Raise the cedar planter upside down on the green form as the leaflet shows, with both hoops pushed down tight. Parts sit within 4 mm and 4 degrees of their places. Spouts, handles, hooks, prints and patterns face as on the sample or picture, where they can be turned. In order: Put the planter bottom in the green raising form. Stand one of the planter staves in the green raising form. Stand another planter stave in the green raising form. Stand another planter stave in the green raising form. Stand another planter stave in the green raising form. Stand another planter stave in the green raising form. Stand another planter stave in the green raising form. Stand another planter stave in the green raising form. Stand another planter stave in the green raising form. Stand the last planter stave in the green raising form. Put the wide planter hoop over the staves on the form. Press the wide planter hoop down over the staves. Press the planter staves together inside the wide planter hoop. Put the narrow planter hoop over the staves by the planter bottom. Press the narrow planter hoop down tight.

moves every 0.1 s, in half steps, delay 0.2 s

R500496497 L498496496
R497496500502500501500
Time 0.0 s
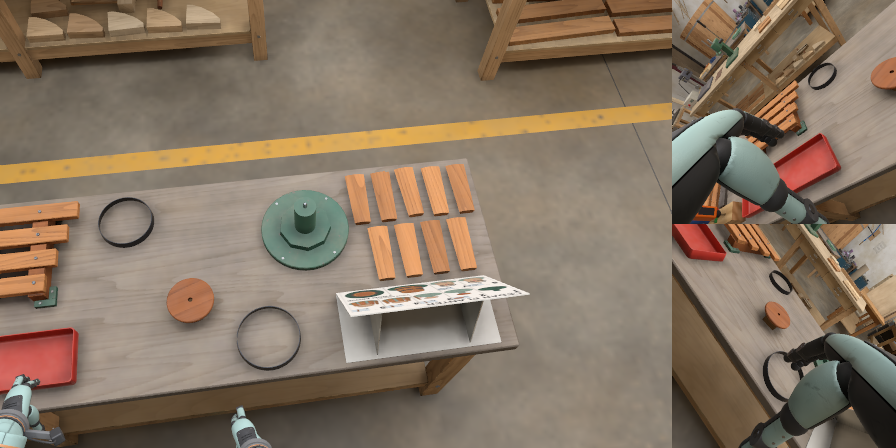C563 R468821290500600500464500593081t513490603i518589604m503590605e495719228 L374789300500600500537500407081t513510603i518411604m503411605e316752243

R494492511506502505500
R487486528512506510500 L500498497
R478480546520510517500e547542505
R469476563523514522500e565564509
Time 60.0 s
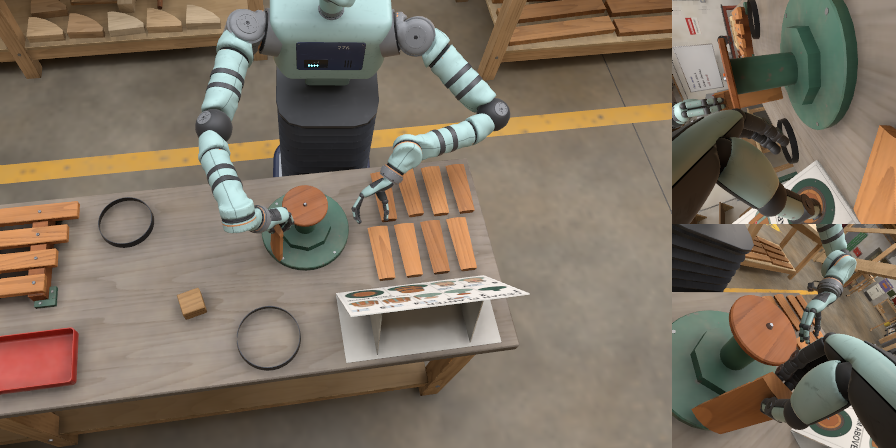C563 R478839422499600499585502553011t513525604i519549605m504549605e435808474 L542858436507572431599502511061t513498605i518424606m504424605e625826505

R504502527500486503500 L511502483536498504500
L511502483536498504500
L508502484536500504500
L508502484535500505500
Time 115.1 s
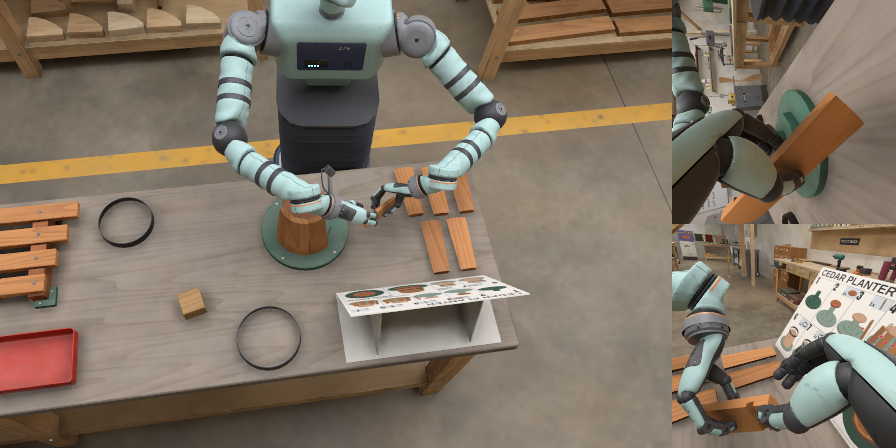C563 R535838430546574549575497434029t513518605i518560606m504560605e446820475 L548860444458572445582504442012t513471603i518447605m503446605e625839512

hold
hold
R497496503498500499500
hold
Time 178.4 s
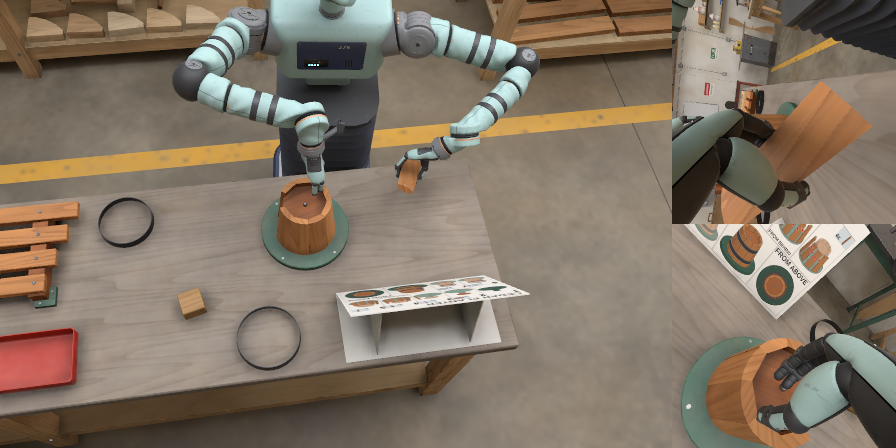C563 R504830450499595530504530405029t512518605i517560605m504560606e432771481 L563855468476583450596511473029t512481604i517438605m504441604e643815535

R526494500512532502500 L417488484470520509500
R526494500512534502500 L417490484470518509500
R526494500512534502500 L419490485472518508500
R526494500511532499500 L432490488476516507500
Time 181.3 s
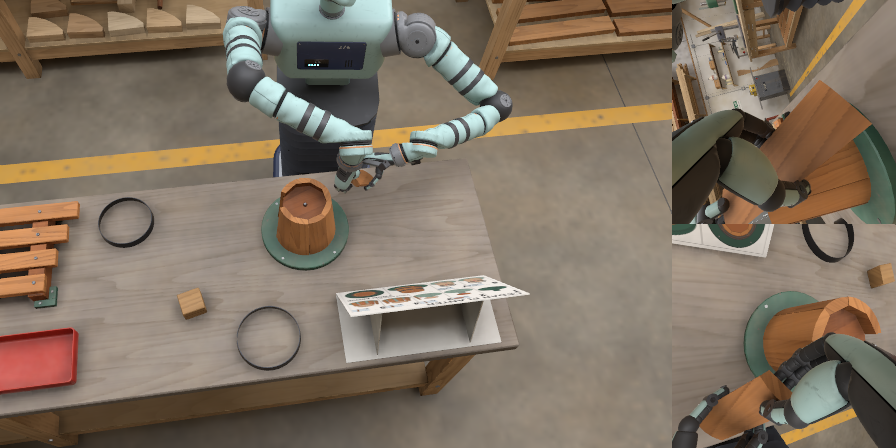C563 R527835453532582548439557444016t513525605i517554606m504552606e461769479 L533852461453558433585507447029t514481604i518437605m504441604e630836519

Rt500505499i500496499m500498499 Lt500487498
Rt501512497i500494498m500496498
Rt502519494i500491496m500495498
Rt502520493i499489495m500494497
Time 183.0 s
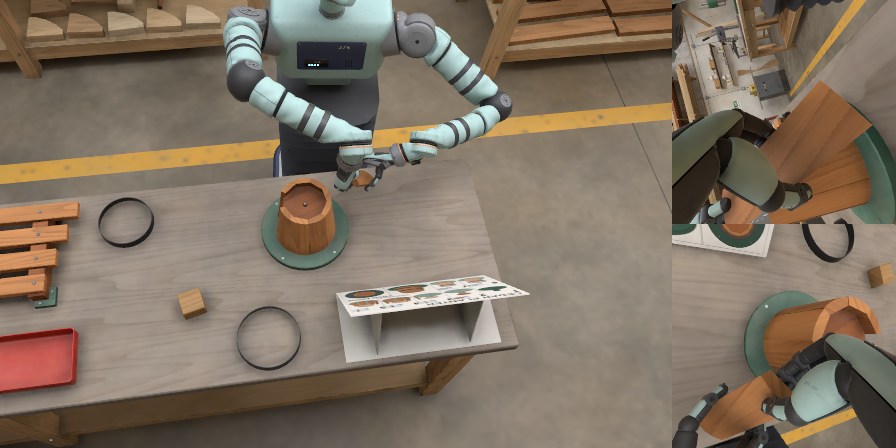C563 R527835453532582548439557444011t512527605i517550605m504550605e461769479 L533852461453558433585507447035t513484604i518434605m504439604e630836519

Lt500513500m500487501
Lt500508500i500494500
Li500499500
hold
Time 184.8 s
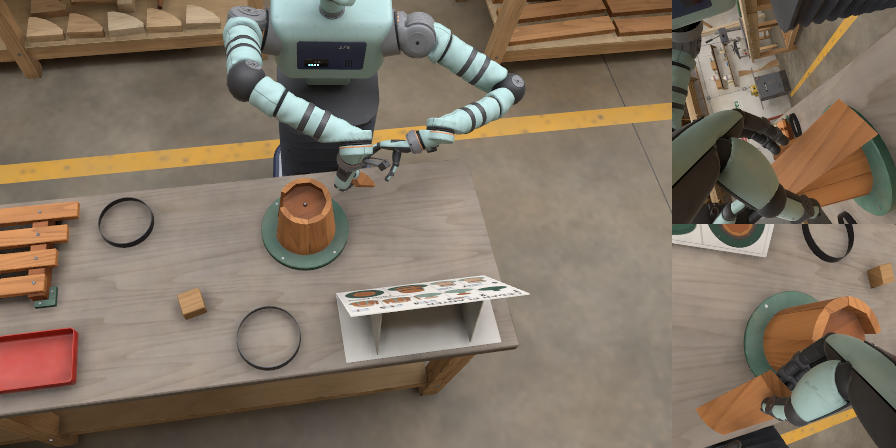C563 R527835454532582548439557444011t513526605i517550605m503550605e461769479 L548841465454558433585507447061t512497604i518423605m503424605e640826529

R478496521493482502500 L548476483
R469494529490474502500 L525484492
R465492533486468504500 L507492498
R464492535486466504500
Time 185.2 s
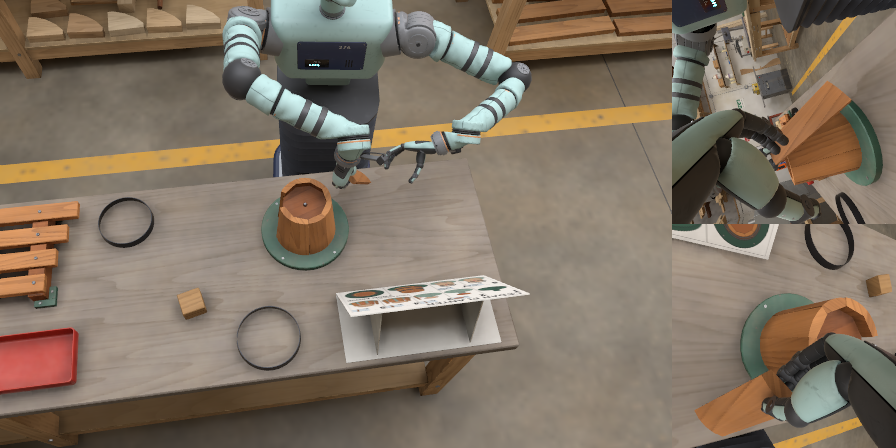C563 R523835457525585547446553434010t513527604i517550605m503550605e456766480 L559836461453557433585508448061t512497604i518423605m503424605e642823533

R466494532489468504500
R479496519493482502500
R492496506497494500500
hold
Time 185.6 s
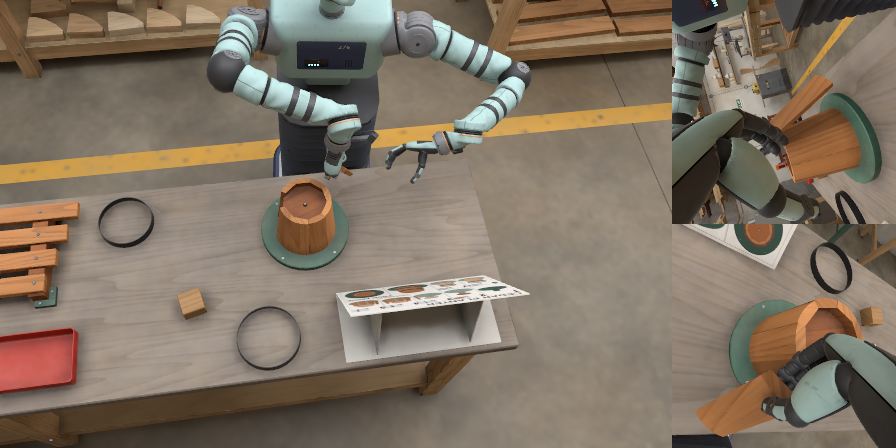C563 R516834463513589543460545420010t513527604i517550605m503550605e450763482 L559836461454557432585508448061t512497604i518423605m503424605e642823533

hold
R481496513496486502500
R464494525490472502500
R457494530486468501500
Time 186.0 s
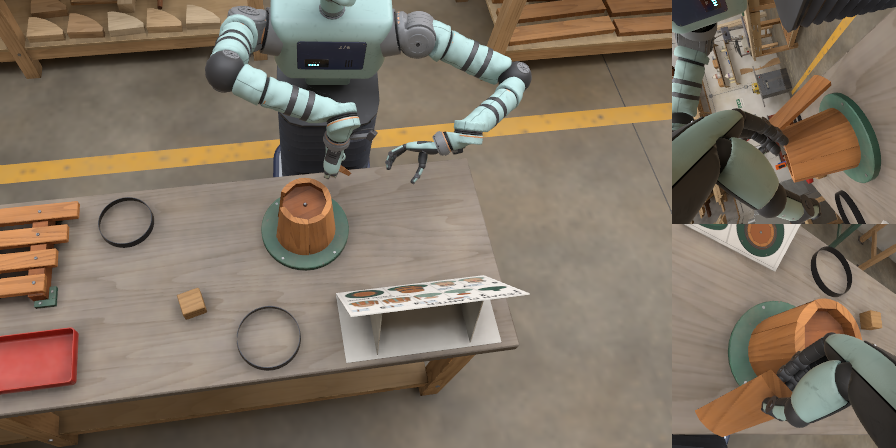C563 R515834464510590543464543417010t513527604i517550605m503550605e448763482 L560837460454557433585508448061t512497604i518423605m503424605e642823533

R457496527486466501500
R457496521487466500500
R456496516487466500500t500518494e441516506
R454496512487468497500
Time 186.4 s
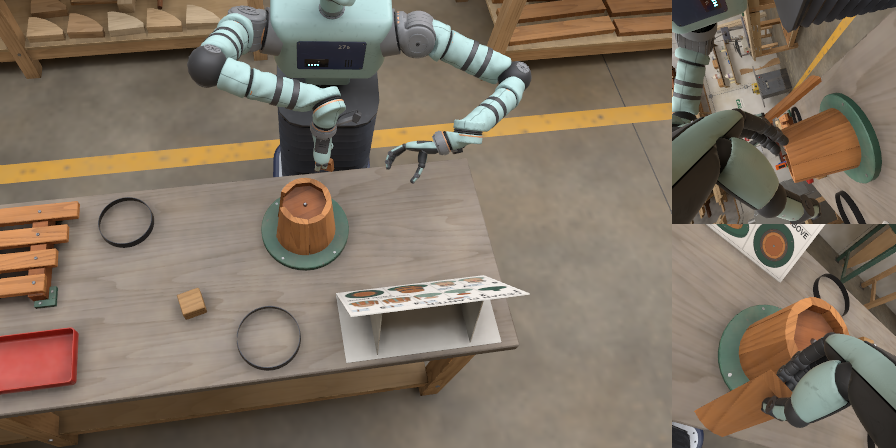C563 R505834469500594534487533407010t513527604i517550605m503550605e437762484 L559836461454557432585508448061t512497604i518423605m503424605e642823533

R454498509487468497500
R454498506487466497500
R453498503490466497500
R453500498491466495500
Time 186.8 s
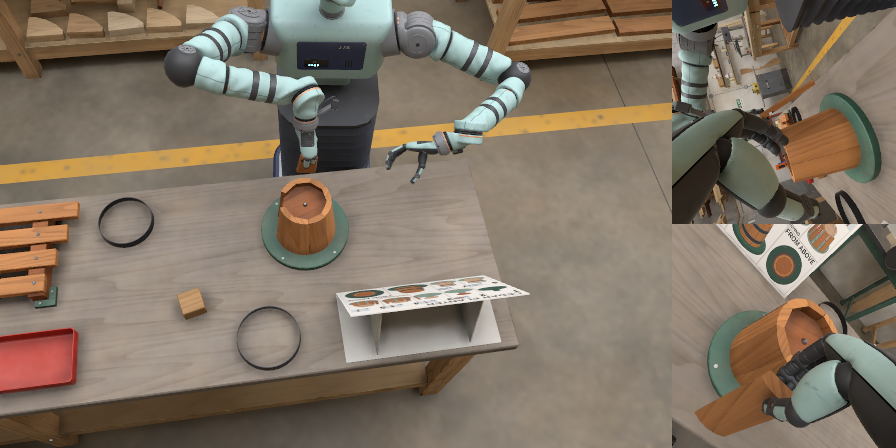C563 R495834470494597523512523404011t512526604i517549605m503550605e422767488 L559836461454557432585508448061t512497604i518423605m503424605e642823533

R455500494489466494500
R456500490491466495500
R457500486491466495500
R460500483492466494500
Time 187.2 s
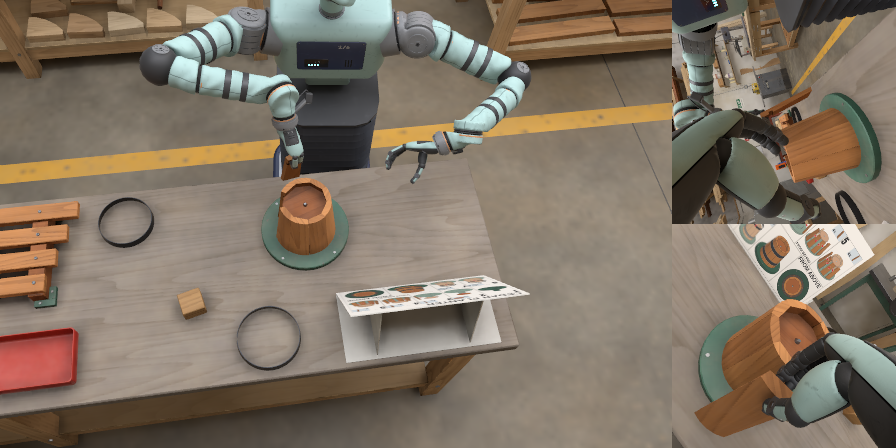C563 R485834469493599513538515409011t512526604i517549605m503550605e406774495 L559836461454557432585508448061t512497604i518423605m503424605e642823533

R461500481494466495500
R464502478494466495500
R466502475495464493500
R469500472497464495500
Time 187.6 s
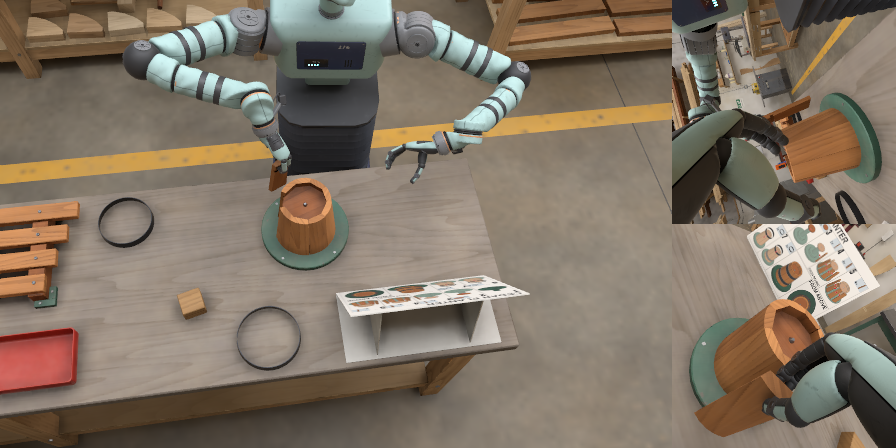C563 R477835464495600506561508421011t511526604i517549605m503550605e395780504 L559836461454557432585508448061t512497604i518423605m503424605e642823533

R473500470497464497500
R476502470497464497500
R478502467497464497500
R481502466498464499500
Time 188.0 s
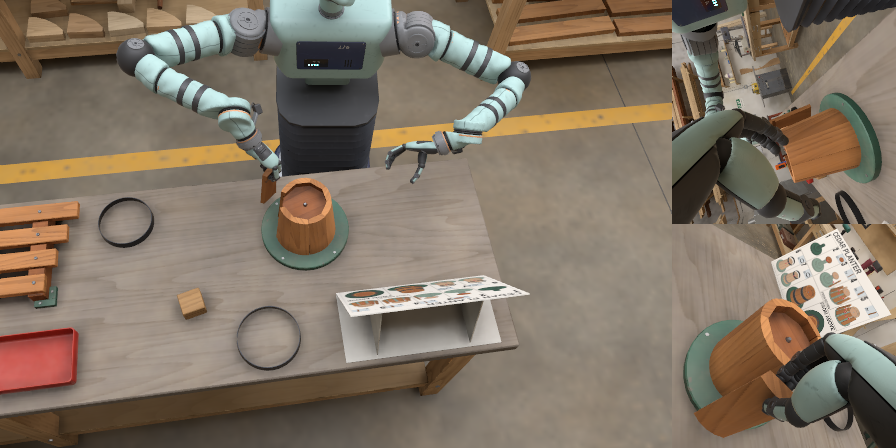C563 R471836457497600503581504441011t511526604i517549605m503550605e391784508 L559836461454557432585508448061t512497604i518423605m503424605e642823533

R484500466497462500500
R490502466497462500500
R495504468499464502500
R506508471499464502500t502518494
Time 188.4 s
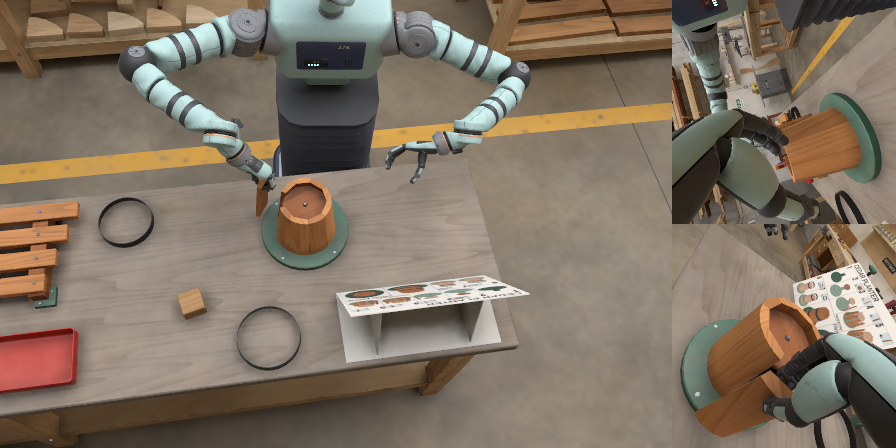C563 R467837449498600501594503466011t511526604i517549605m503550605e392789504 L559836461454557432585507448061t512497604i518423605m503424605e642823533

R516510474500464500500
R528510482500470500500
R533510491497478500500
R523506498497488500500
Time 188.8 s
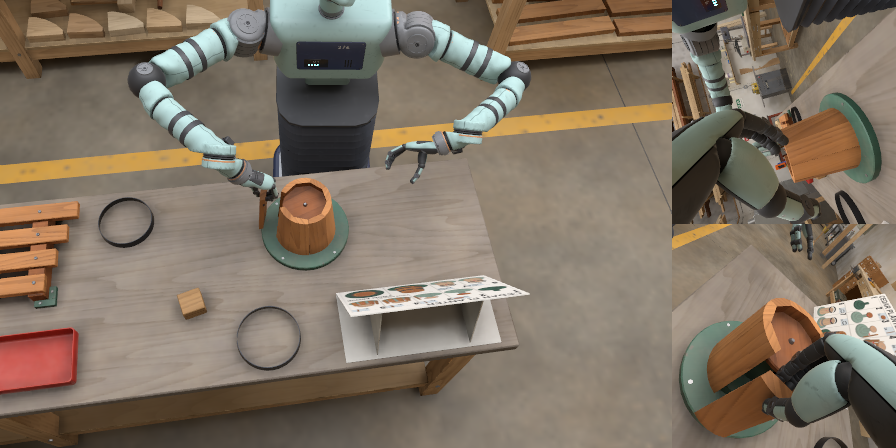C563 R470839443497600501600503491011t512526604i517549605m503550605e399794495 L559836461454558432585507448061t512497604i518423605m503424605e642823533

hold
hold
hold
hold
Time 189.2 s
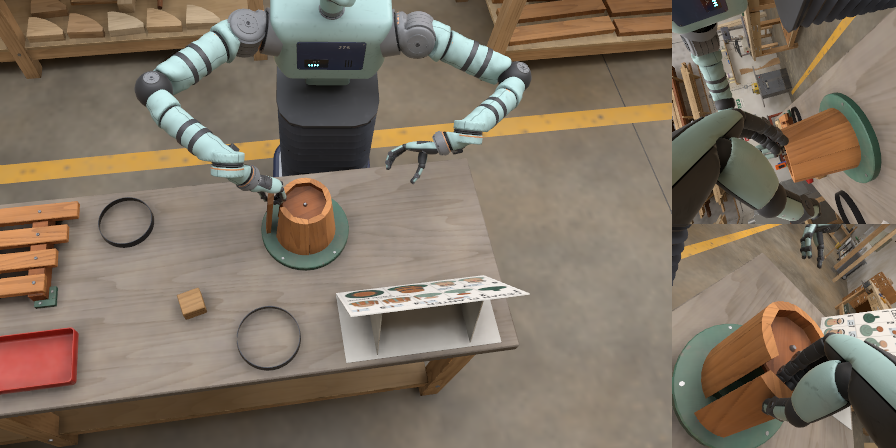C563 R473841442497600500600503497011t512527604i517549605m503550605e401795493 L559836461454557432585508448061t512497604i518423605m503424605e642823533

hold
L500498503
L500500503
hold
hold
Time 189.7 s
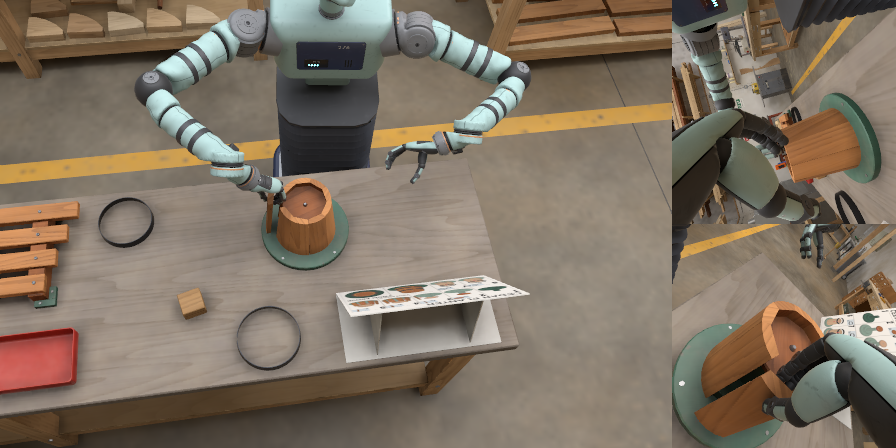C563 R473841442497600500600503496011t512527604i517549605m503550605e401795493 L559837461454557432585508448061t512497604i518423605m503424605e642823534

hold
R511500499503500497500 L496494499506494502500t500505500i500496500m500495500
R521502497504500493500 L491490498512486507500t500510500i500490500m500489500
R520502498501500493500 L487488497517480511500t500512499i500488499m500487500
R516500503499500494500 L484486497520476514500
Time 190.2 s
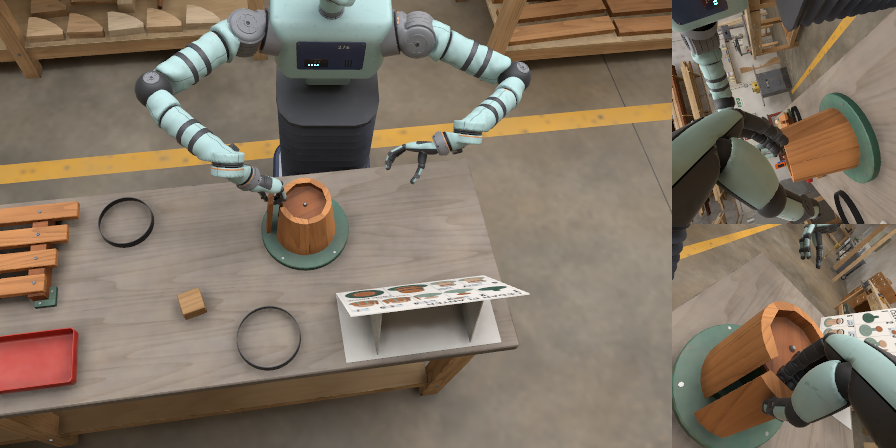C563 R475841441499600501600501497011t512527604i517549605m503550605e402796491 L559836460455559433587510451066t512500604i518421605m503422605e642822533

R513500503 L483484496520476514500
R509500502499500502500 L483486496520476514500
R506500502t503518493 L483488496520476514500
R507500504500500503500t502514496i500492498m500496499 L484486494520476514500e500460484
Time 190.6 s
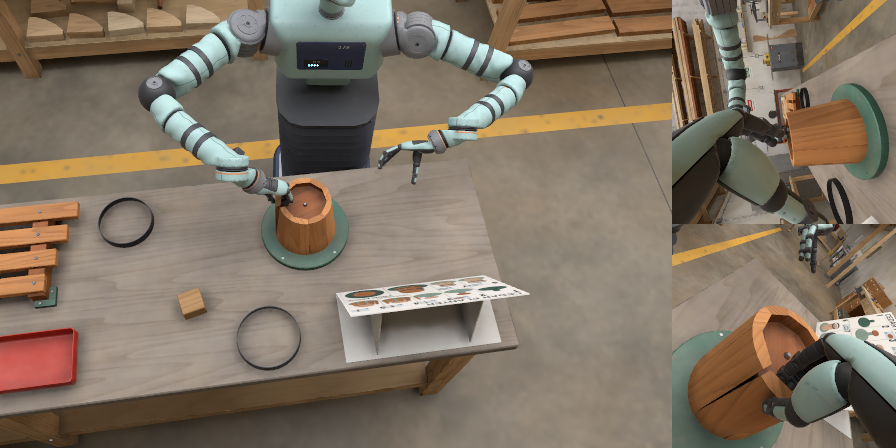C563 R479842441502600501600498497011t512527604i517549605m503550605e404797490 L556834459461565435592525470081t512510603i518411604m503411605e642818532

R506500502500500503500t501505499i500497499m500499500 L482486493521474515500e501456486
R504498501500500503500t499499500i500500499m500501500 L481488495521474512500e498464483
Rt499498500i500501500 L481488495521476512500e495468478
Rt500498500i500502500m500502500e501498498 L481490495521476515500
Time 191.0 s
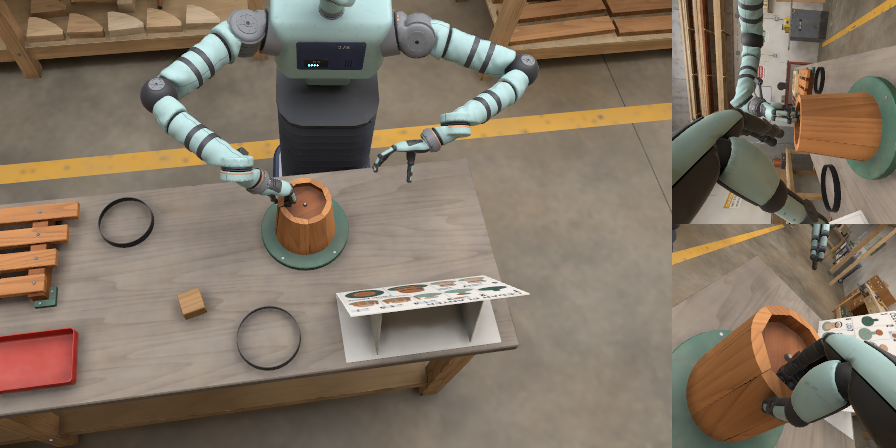C563 R480842441499600501600501497012t512526605i517550606m503551606e405797489 L552832457467572439592538494081t512510603i518411604m503410605e642809529

Rt500498500i500502500m500502500 L481490495521476515500
R500492503t500495500i500506500m500506500 L481488495521476512500
R500470503500502500500t500494500i500508500m500508500 L481490495521474512500
R499448502503508500500t501500500i501502500m500502500 L481490495521474515500
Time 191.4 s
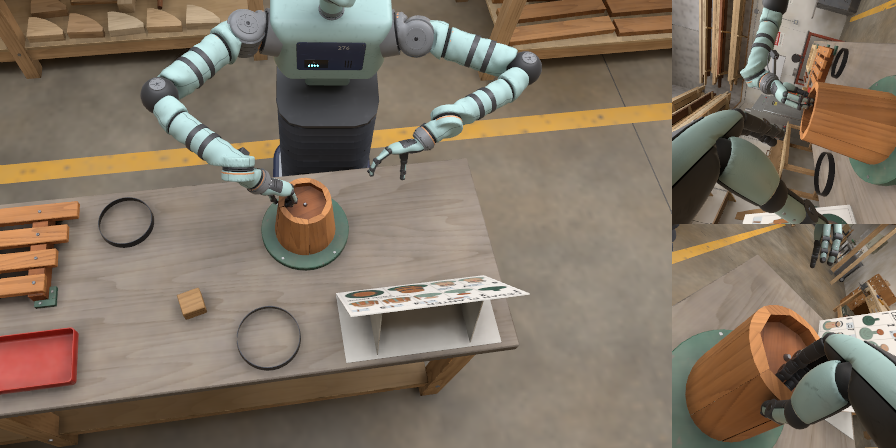C563 R480842441499600501600501497017t512523605i517553605m503553606e405796489 L548831456470578446587546517081t512510603i518411604m503410605e641806525

R496454499507518498500t501497500i501504500m500504500 L482492493521474515500
R491468498509528495500t501492500i501509500m500509500 L482492493521474515500
R488478498511534496500t500486500i500515500m500515500 L481492492521474515500
R488486498511536496500t500483500i500517500m500517500 L481492492520474514500
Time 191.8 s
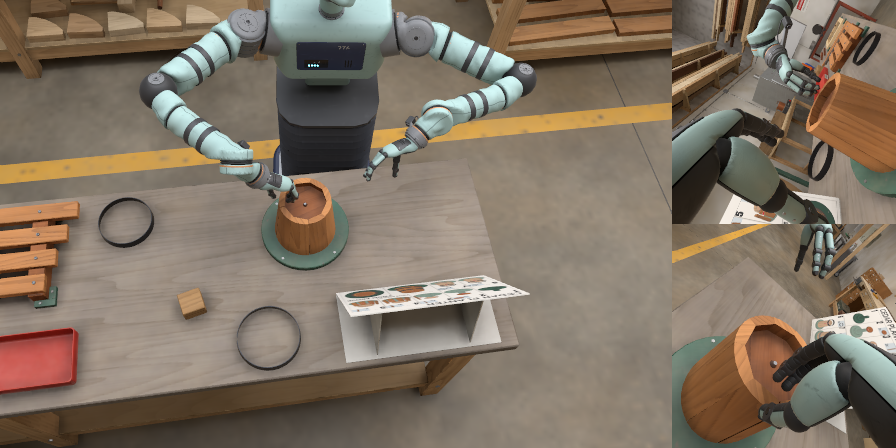C563 R480834441500600505599500487027t512519605i518559606m503559606e404792491 L544830454471584454577549542081t512510603i518411604m503410605e638813519

R490488497511536493500t500482499i500517499m500517499 L479492493520474514500
R490488497511534493500t500482498i500516499m500518499 L479492493520474514500
R488490498511534493500i500512498e489486514 L479494493520476514500
R490490500511534493500e491480514 L481494492521476515500
